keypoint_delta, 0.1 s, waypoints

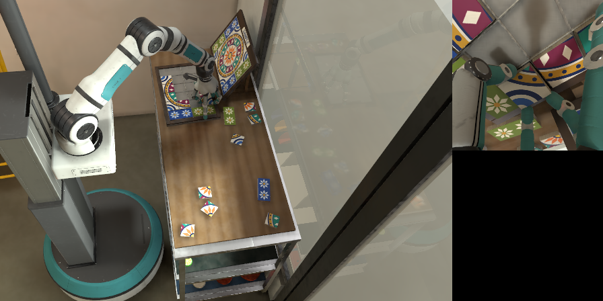R 44 1495 1258, 11 99 2, 97 -11 23, 54, tips 0 -36 147, 106 -34 136, 20 28 147, -21 28 147, -99 -32 140. Base. Camera 1539, 7 83 55, 100 -9 0

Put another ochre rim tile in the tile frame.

R500502498495501501503501504t500498500i500500500m501501500r499501500l500500500 B500500500
